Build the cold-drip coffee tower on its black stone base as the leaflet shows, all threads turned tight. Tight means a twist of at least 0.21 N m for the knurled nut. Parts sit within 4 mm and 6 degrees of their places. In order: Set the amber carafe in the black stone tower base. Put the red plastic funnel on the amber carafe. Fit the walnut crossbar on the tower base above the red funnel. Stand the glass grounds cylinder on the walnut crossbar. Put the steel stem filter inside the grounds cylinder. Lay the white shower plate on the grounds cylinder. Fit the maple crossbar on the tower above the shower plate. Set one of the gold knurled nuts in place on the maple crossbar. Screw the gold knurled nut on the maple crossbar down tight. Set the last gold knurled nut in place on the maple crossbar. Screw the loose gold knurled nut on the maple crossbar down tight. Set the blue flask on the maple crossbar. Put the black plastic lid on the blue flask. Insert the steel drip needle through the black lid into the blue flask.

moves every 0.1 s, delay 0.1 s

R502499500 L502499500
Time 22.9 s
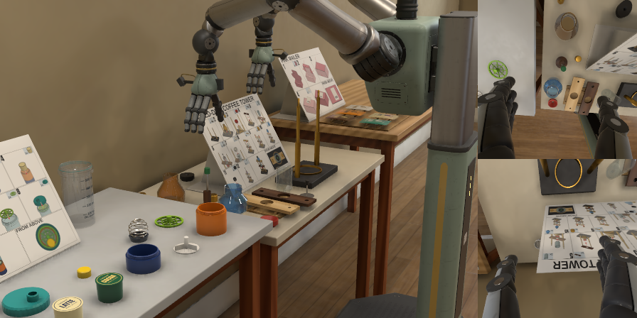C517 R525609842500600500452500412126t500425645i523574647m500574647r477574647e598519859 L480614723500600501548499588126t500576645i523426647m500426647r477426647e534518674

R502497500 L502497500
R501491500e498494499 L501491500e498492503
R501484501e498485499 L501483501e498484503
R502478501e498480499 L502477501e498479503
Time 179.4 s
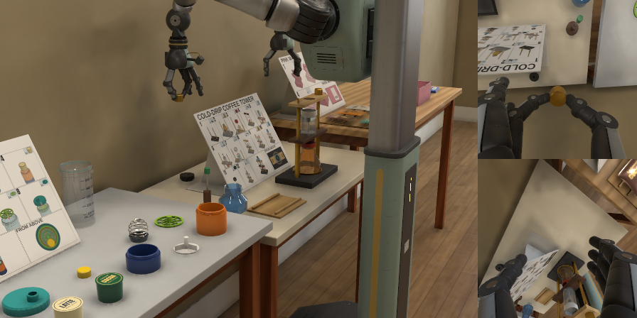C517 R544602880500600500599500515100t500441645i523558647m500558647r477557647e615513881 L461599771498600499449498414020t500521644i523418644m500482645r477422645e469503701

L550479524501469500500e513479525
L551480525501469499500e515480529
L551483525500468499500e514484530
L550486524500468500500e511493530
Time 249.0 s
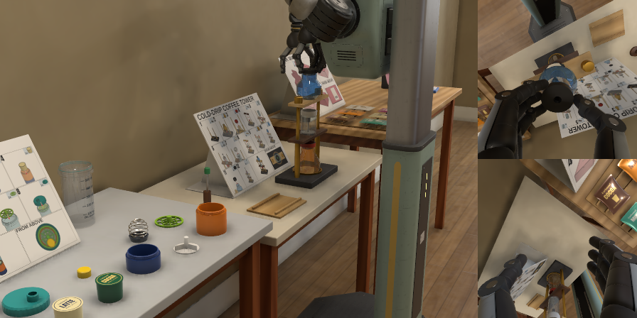C517 R561602897500600500599500515100t500441645i523558647m500558647r477557647e631514898 L564587806500600501414501449049t500534645i523477646m500467647r477476646e512486758

L501496498t500503500i500497500m500497500r500496500
L501493498t500507500i500490500m500494500r500491500
L500483497t500509500i500486501m500492500r500487500
L497474495t500506500i500487501m500495500r500489500
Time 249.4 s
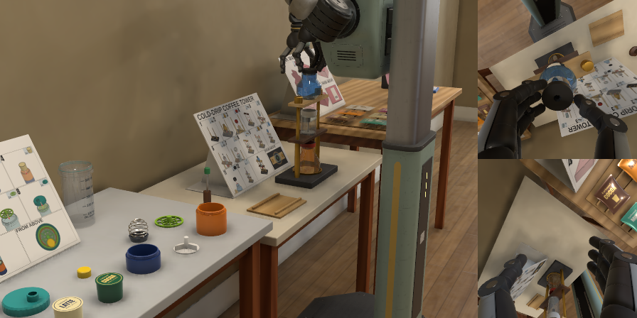C517 R561602897500600500599500515100t500441645i523558647m500558647r477557647e631514898 L564585806500600501414501449056t500538645i523472646m500464647r477471646e513484756

L488475487t500502500m500498500
L477481477500500499500t500499500
L466495467r500498500
L459509461500500499500
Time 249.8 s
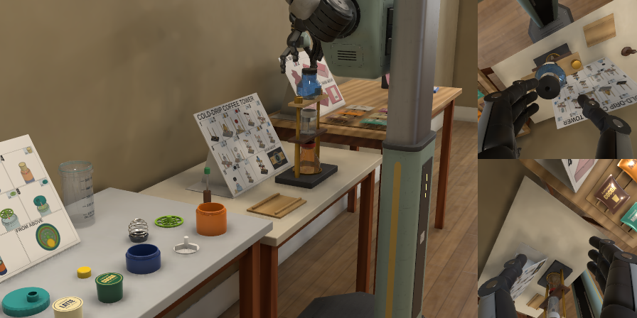C517 R561602897500600500599500515100t500441645i523558647m500558647r477557647e631513898 L557575799501600502414502450064t500542645i523462647m500460647r477462646e505482742

L457518460
L458522460500500499500
L460525460e475521451
L461527461500500500500e481522452
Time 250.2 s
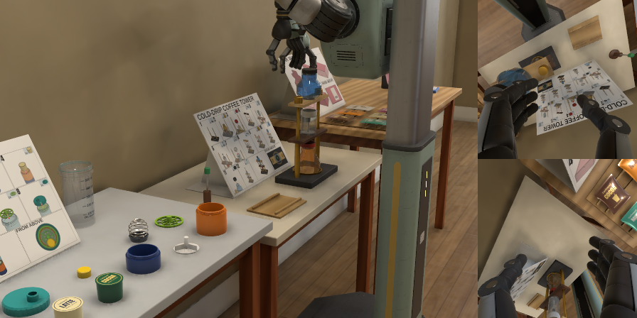C517 R560602897500600500599500515100t500441645i523558647m500558647r477557647e631514898 L537584782503600502414504449063t500541645i523461647m500460647r477461646e492491721

L461529461500500500500e482527451
L461530462500500499500e486530451
L461530462
L461531462500500500500
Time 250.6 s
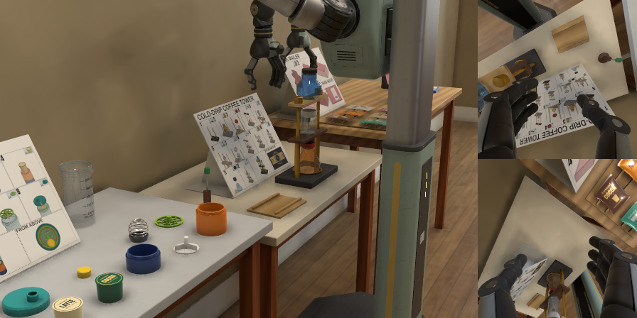C517 R561602897500600500599500515100t500441645i523558647m500558647r477557647e632514898 L520597766504600503414505449063t500541645i523461647m500460647r477461646e486504698

L462531464
L462532464500500500500
L462533464e507528459
L463533465501500500500e511524463
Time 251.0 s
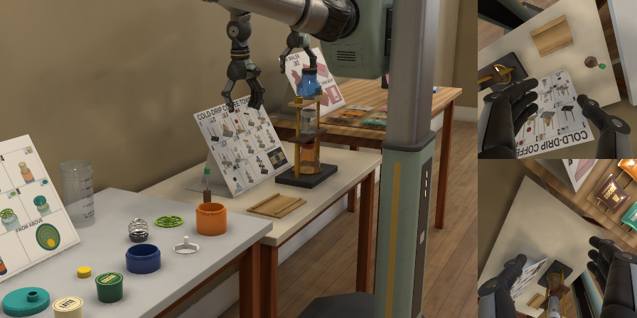C517 R560602897500600500599500515100t500441645i523558647m500558647r477557647e632514898 L502612751505600503414506449063t500541645i523461647m500460647r477461646e487518678

L463535466501500500500
L465536467500500500500
L468538470500500500500
L472539474
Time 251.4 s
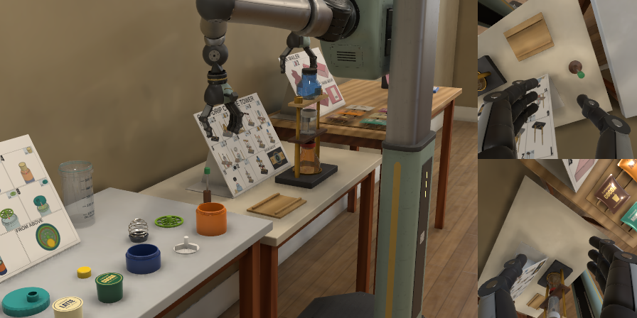C517 R560602897500600500599500515100t500441645i523558647m500558647r477557647e632514898 L486628736506600504414507449063t500541645i523461647m500460647r477461646e492529666

L481534482500500500500e501520495
L492524492e499517498
L498512498
hold
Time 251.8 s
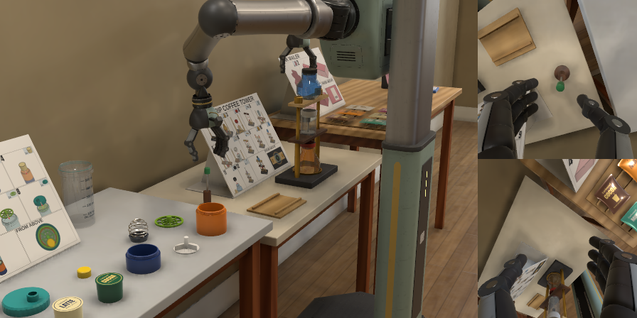C517 R560602897500600500599500515100t500441645i523558647m500558647r477557647e632514898 L479642729507600504414508449063t500541645i523461647m500460647r477461646e492535664

hold
hold
hold
hold
hold
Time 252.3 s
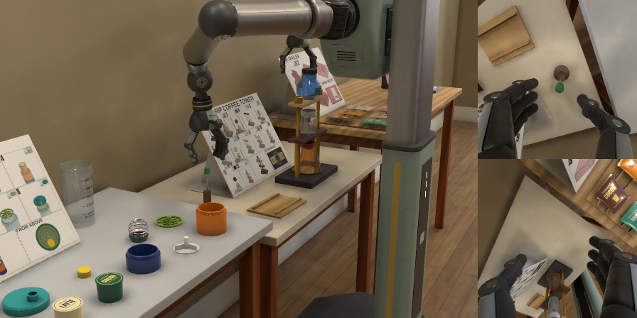C517 R560602897500600500599500515100t500441645i523558647m500558647r477557647e631514898 L478642729506600504414507449063t500541645i523461647m500460647r477461646e492535664

hold
hold
L501500501
hold
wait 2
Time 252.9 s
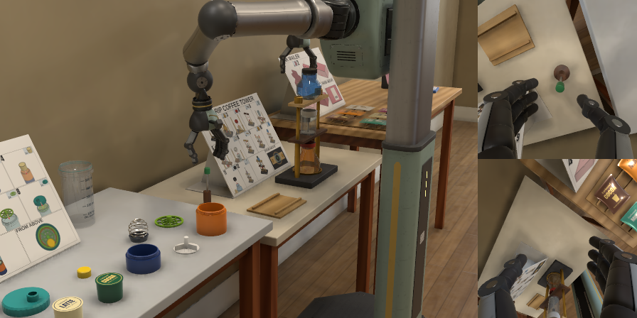C517 R560602897500600500599500515100t500441645i523558647m500558647r477557647e631514898 L478642730506600504414507449063t500541645i523461647m500460647r477461646e492535664

L501503499t500496500i500504500m500504500r500503500
L500507498t500493500i500507500m500507500r500507500
L500509499t500490500i500510500m500510500r500510500
L500510499t500488500i500511500m500511500r500512500
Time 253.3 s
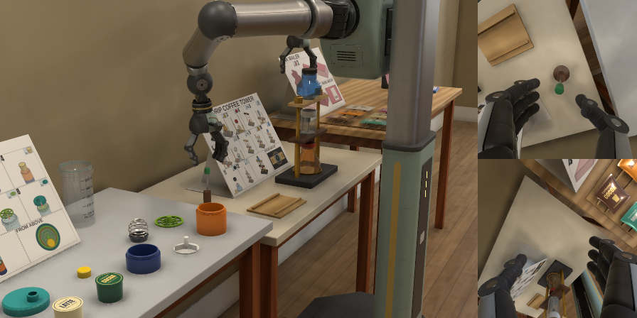C517 R560602897500600500599500515100t500441645i523558647m500558647r477557647e631514898 L478645729506600504414507449052t500536645i523467647m500466647r477466646e491536665

Re497499500 L501515499t500488500i500512500m500512500r500512500e498512502
L501518500t500488500i500512500m500512500r500512500
L501512499t500488500i500512500m500512500r500512500
Lt500487500m500512500r500511500
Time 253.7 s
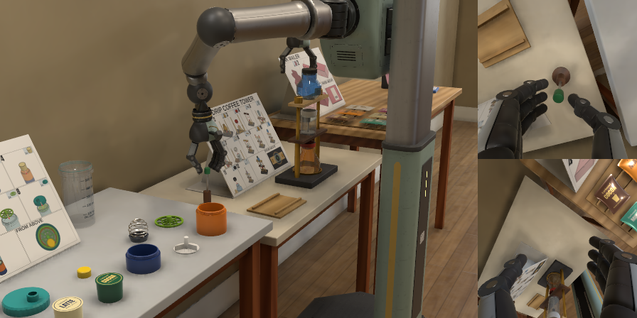C517 R560602897500600500599500515100t500441645i523558647m500558647r477557647e631514898 L478651729507600503414507449026t500523645i523480647m500479647r477480647e491540666

Lt500494500i500506500m500506500r500505500
L501499500t500494500i500505500m500505500r500505500
Lt500497499i500502499m500503499r500501500
Lt500493497i500503498m500505498r500502499
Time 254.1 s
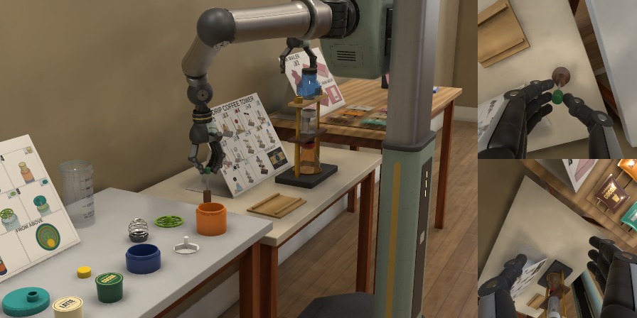C517 R560602897500600500599500515100t500441645i523558647m500558647r477557647e631514898 L478651729506600504414507449014t500517646i523487647m500485648r477487647e491540666

Lt500490495i500504498m500507497r500503498
hold
Lt500490496i500504499m500509497r500504499
Lt500492497m500510496
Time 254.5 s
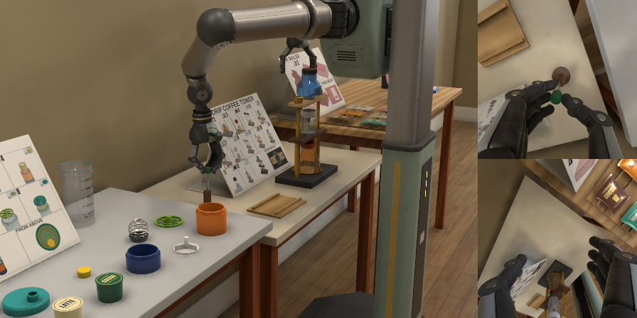C517 R560602897500600500599500515100t500441645i523558647m500558647r477557647e631514898 L478651729506600504414507449012t500514644i523491645m500484647r477490645e491540666

hold
hold
L501494499m500511497
L501487499
L501480500t500494498m500510497r500499500
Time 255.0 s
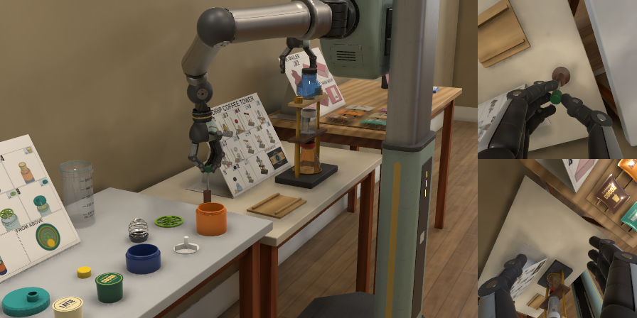C517 R560602897501600500599500515100t500441645i523558647m500558647r477557647e631514898 L478649729506600504414507449012t500514644i523492645m500484647r477492645e491540665

L501476500m500511496
L501473500t500498500i500498501m500509497r500498501
L501470500m500508497r500498501
L505463503r500498501
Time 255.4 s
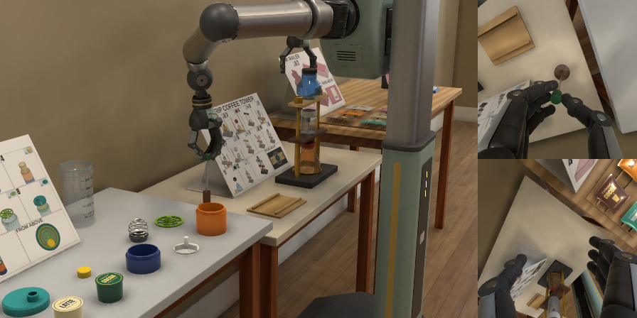C517 R560602897500600500599500515100t500441645i523558647m500558647r477557647e631514898 L478637729506600504414507449013t500515645i523491645m500484647r477490645e493536662

L510457508
L520455517e496479508
L529454525500500500500t500495498e493466517
L534454530t500493498i500501500m500508498r500501500e492460522
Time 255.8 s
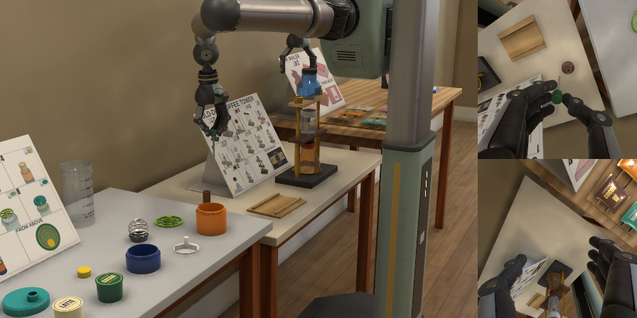C517 R560602897501600500599499515100t500441645i523558647m500558647r477557647e631514898 L486617737506600504414507449013t500516645i523490646m500485647r477489646e493527664

L536457532500500500500t500492497m500509497e492460528
L537459532t500492497i500502499r500502499e494459532
L538459533t500492496m500511496r500502499
L539460534t500492497r500502499
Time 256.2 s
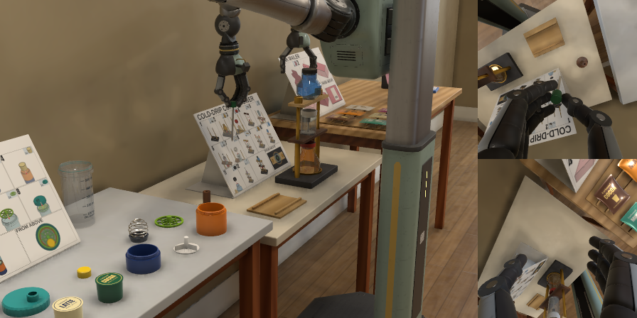C517 R560602897501600500599499515100t500441645i523558647m500558647r477557647e631514898 L502599751505600504414507450012t500514645i523492645m500484647r477491645e491509677

L539461534
L540462535i500501500m500512496
L540462536501500500500e507465540
L540463535t500492497r500501500e511466539
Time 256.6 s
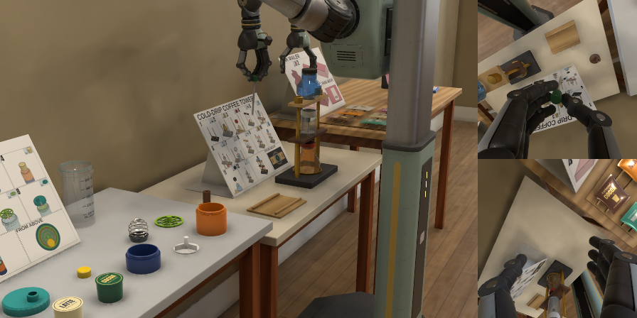C517 R560602897501600500599499515100t500441645i523558647m500558647r477557647e631514898 L519582766505600504414506450012t500514645i523493645m500484647r477492645e492494694

L541462536e513469540
L541463536e515473539
L541463536t500493498m500511496e518474540
L541465536501499499500t500494498m500510497r500499500e520476539
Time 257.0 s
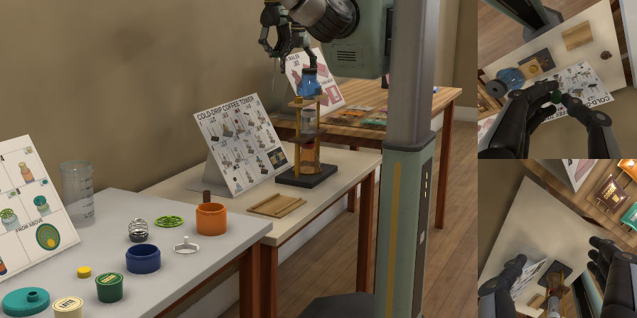C517 R561602897501600500599500515100t500441645i523558647m500558647r477557647e631514898 L537566782505600504414506450012t500514645i523493645m500484647r477493645e500481712

L541466536i500499500e523478538
L542468535t500495498m500509497e526481538
L542470536t500497499i500498501r500498501e529483538
L537480531i500498501e526488534
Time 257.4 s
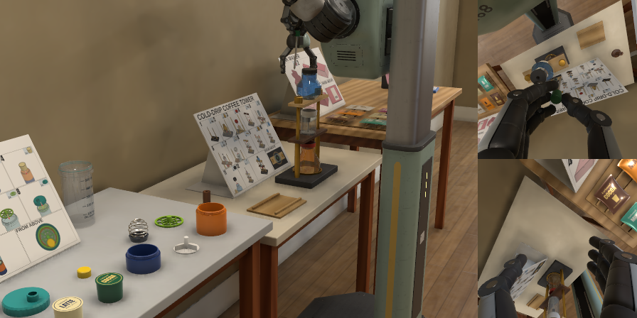C517 R561602897500600500599500515100t500441645i523558647m500558647r477557647e631514898 L556552798505600504414507449013t500514645i523492645m500484648r477492645e512471729

L530491525t500498499r500498501e520493529
L518505514t500496499
L507514505t500498499i500499500m500507497
L501511500t500497499
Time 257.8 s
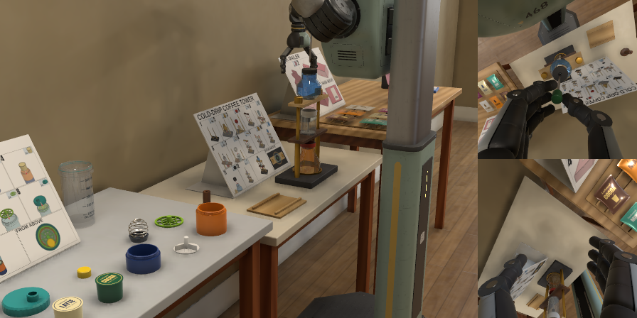C517 R561602897500600500599500515100t500441645i523558647m500558647r477557647e631513898 L565553806506600504414507449013t500516645i523491646m500485647r477490646e517470739

Lm500507498r500499500
L501500498
L502499498501501500500t500495498
hold
